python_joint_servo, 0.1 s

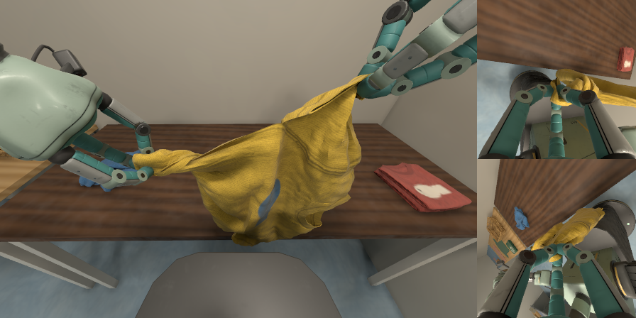R joints 142 49 -73 111 -79 112 26, 288 -142 1250, 27 46 -85, -88 -24 -41, 0, tips 0 -5 147, 5 4 148, -8 7 148. L joints 127 51 -62 134 -89 108 15, 289 142 1133, 34 -35 -87, 59 -64 49, 3, tips 0 7 147, 6 -7 146, -11 -7 146. Torso joints 248. Base. Head 0 40. Camera 109 0 1293, 76 0 -65, 0 -100 0
right.servo_j([2.480, 0.852, -1.268, 1.933, -1.384, 1.961, 0.447])
right.gripper.move(0.000)
right.move_thumb(0.000, -0.005, 0.147)
right.move_index(0.005, 0.004, 0.148)
right.move_middle(-0.008, 0.007, 0.148)
left.servo_j([2.211, 0.887, -1.089, 2.347, -1.550, 1.877, 0.255])
left.gripper.move(0.003)
left.move_thumb(0.000, 0.007, 0.147)
left.move_index(0.006, -0.007, 0.146)
left.move_middle(-0.011, -0.007, 0.146)
torso.move(0.248)
base.move(0.000, 0.000, 0.000)
head.move(0.000, 0.699)

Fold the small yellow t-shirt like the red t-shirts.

right.servo_j([2.480, 0.853, -1.268, 1.932, -1.384, 1.962, 0.446])
right.gripper.move(0.053)
right.move_thumb(0.000, 0.028, 0.121)
right.move_index(-0.034, -0.019, 0.106)
right.move_middle(0.032, -0.018, 0.107)
left.servo_j([2.216, 0.894, -1.078, 2.367, -1.566, 1.871, 0.081])
left.gripper.move(0.042)
left.move_thumb(0.000, -0.026, 0.122)
left.move_index(-0.029, 0.017, 0.110)
left.move_middle(0.025, 0.015, 0.112)
